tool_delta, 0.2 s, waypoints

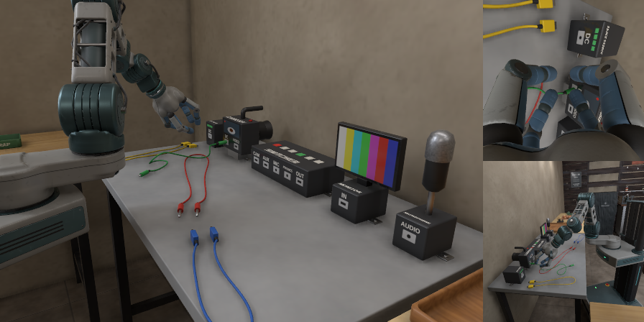R -174 283 1262, 52 74 43, 85 -48 -22, 33, tips 0 -26 157, 26 0 157, 0 26 157, -26 0 157. Base. Camera 391, 0 31 95, 100 0 0

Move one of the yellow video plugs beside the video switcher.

R530462507504500496500t500500500i500500500m500500500r500500500 B500500500
